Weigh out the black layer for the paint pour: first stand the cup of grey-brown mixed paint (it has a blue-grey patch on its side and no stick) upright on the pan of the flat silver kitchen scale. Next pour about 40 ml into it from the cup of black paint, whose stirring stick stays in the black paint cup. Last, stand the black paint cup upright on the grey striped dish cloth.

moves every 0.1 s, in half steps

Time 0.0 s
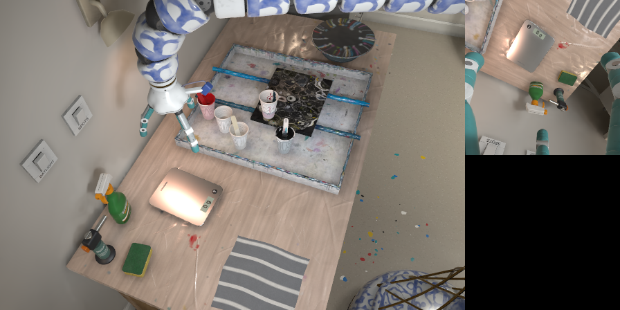C554 R457676402500600500462500407142t500418647i571541647m429541647e522587404

R503498498t500501500i499499500m501499500
Rt500501499i496498501m504498501
Rt500502499m514492505
Rt500503499i495498500m514492504
Rt500505500i496498500m513493503
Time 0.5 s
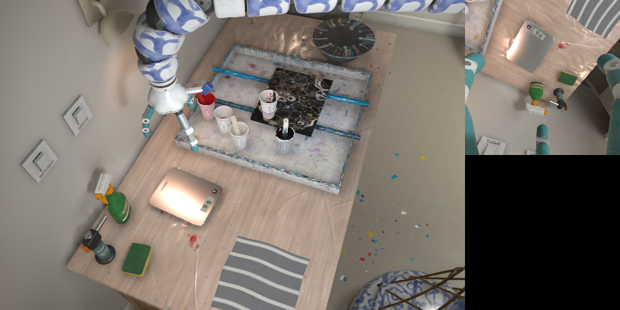C554 R457676402500600500462500407135t500420646i567539648m439535650e522587404

Rt500506501i496497500m508496501
Rt500505501i495496501m506496500
Ri494496500m506496499
Ri494497500m505497499
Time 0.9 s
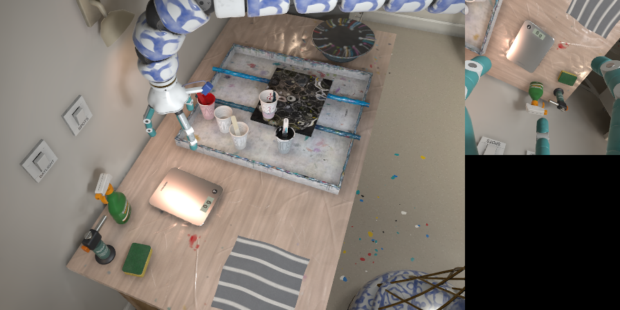C554 R457676402500600500462500407119t500427647i561535648m449530651e522587404

Ri495497500m506497499
Ri495497500m506497499
Ri495497500m506497499
Ri495497499m505497499
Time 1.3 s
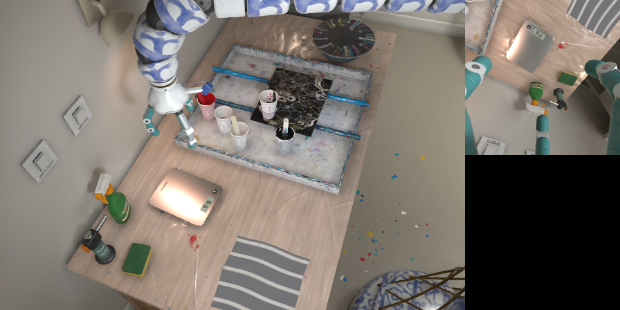C554 R457676402500600500462500407110t500427647i555532648m455526650e522587404

Ri496498499m505497498
Rm505497498
Rt500499500m504497498
hold
R504496495t500499500
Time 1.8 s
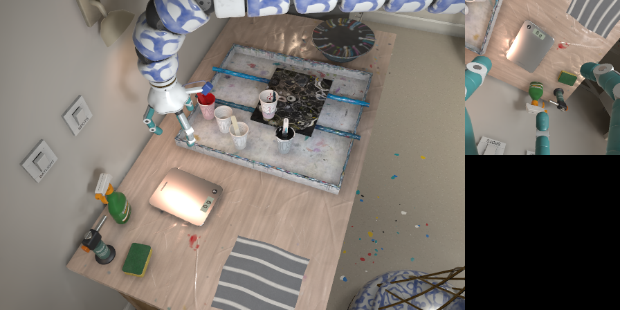C554 R457676402500600500462500407101t500426647i550529647m462522647e522587404

Rt500499500
Rt500499500
Rt500499500
hold
R502498496
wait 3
R503500500
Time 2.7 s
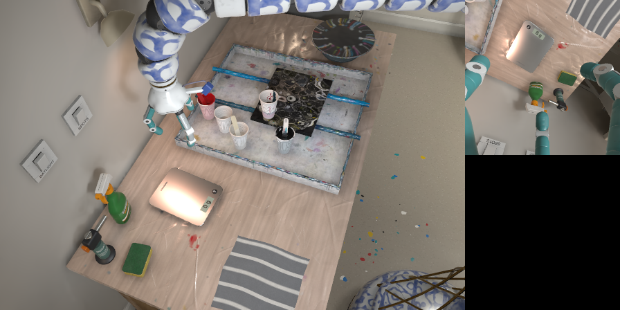C554 R458676401500600500462500407102t500425647i550529647m462521647e522587404

R502502503500502500500
R503504508500504500500
R502508510500506500500
R503510515498506501500
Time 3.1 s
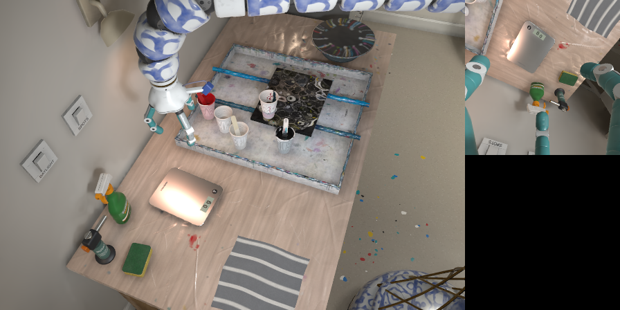C554 R458677403500600500461500408102t500425647i550529647m462521647e522587404

R504514519498508501500
R506516523498508501500
R507518527498510501500e507542527
R506520530498512501500
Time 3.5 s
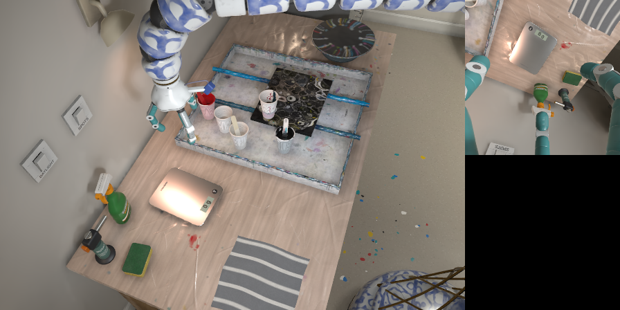C554 R458679406500600499457499410102t500425647i550529647m462521647e522589408

R507524534497514500500
R508526539496514501500e507546534
R510526542497516502500e514546537
R513530547497518502500e517548542
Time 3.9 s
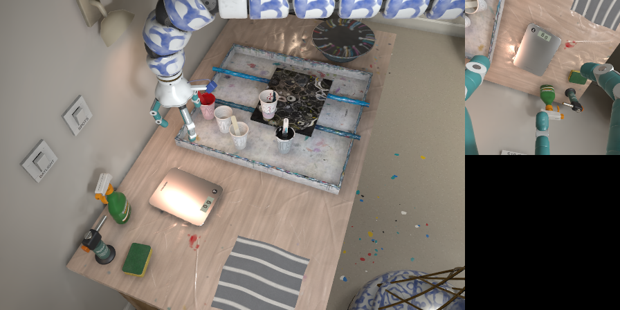C554 R459683413500600497450497414102t500425647i550529647m462521647e524596413

R514534549497520502500e517550542
R514536551496520501500e513550542
R515534553494522502500e518552546
R517538552494524502500e518554543
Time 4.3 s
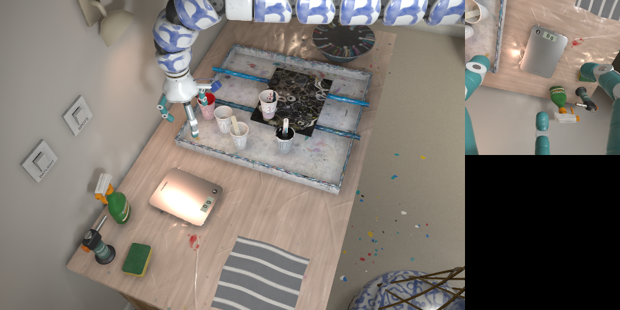C554 R460689421499600495441495420102t500425647i550529647m462521647e526604420

R518540553492526503500
R519544552492526503500
R518542553491528504500
R518542551489530505500
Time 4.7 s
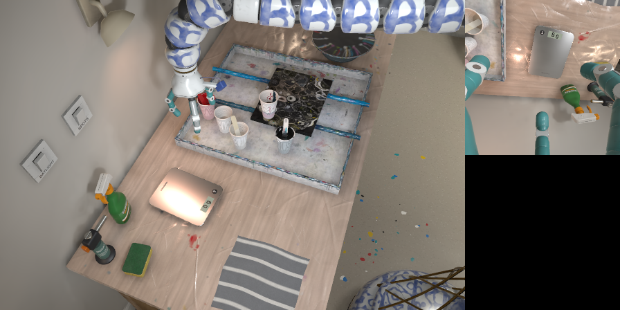C554 R463696430497599491430491429102t500425647i550529647m462521647e530613427

R520544549487534506500e534562552
R518542546486536508500e538560551
R517538545484538509500e539556553
R517540542481538508500e542562549
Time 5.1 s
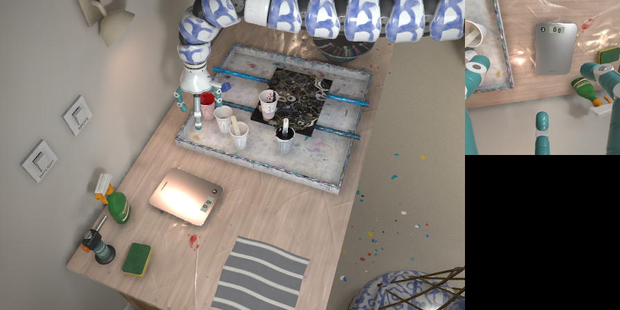C554 R465703438491598484418484445102t500425647i550529647m462521647e536623435

R515538539478540510500e547564550
R511532541478542513500e550570548
R513528542478544513500
R516530540475544513500
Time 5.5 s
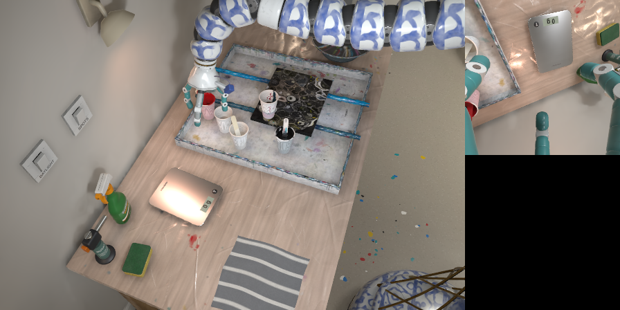C554 R467709444481595475409474468102t500425647i550529647m462521647e544634442

R516524540475544513500
R517522542475544513500
R523524543475544513500
R524518549475546513500
